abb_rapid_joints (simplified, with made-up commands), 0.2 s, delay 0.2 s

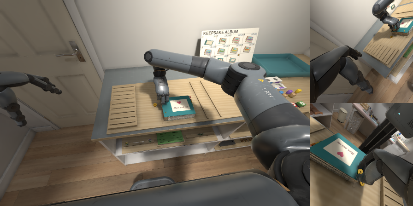R joints 74 38 -72 76 112 -106 -124, 532 -116 74, 1 0 -100, -100 2 -1, 15, tips 17 30 123, 25 62 124, 6 61 124, -13 41 58. L joints 67 146 -64 136 -48 46 164, 373 294 307, 0 1 -100, -94 34 0, 96, tips 17 13 122, 29 -106 123, 6 -107 125, -18 -107 121. Torso joints 676. Base. Head -8 52. Camera 125 -10 574, 61 -9 -79, -14 -99 0
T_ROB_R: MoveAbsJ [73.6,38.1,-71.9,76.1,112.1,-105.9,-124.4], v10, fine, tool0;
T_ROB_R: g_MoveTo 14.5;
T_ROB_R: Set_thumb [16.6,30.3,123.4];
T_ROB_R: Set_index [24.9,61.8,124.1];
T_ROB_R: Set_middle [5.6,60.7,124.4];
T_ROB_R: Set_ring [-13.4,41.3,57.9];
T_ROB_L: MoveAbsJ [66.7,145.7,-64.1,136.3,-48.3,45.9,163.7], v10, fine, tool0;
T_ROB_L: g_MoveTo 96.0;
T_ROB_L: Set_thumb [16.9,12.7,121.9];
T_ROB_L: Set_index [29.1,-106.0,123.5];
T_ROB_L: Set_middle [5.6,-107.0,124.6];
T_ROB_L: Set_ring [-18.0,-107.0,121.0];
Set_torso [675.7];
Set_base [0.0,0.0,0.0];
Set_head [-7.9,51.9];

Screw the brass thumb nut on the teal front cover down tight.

T_ROB_R: MoveAbsJ [69.3,44.4,-67.5,80.4,116.4,-95.2,-104.4], v150, fine, tool0;
T_ROB_R: g_MoveTo 0.0;
T_ROB_R: Set_thumb [16.9,37.3,121.5];
T_ROB_R: Set_index [24.9,59.0,123.4];
T_ROB_R: Set_middle [5.6,56.8,122.8];
T_ROB_R: Set_ring [-13.4,42.3,57.0];
T_ROB_L: MoveAbsJ [66.7,145.8,-64.0,136.4,-48.3,45.9,163.7], v10, fine, tool0;
T_ROB_L: Set_thumb [16.8,12.6,122.0];
T_ROB_L: Set_middle [5.6,-106.9,124.6];
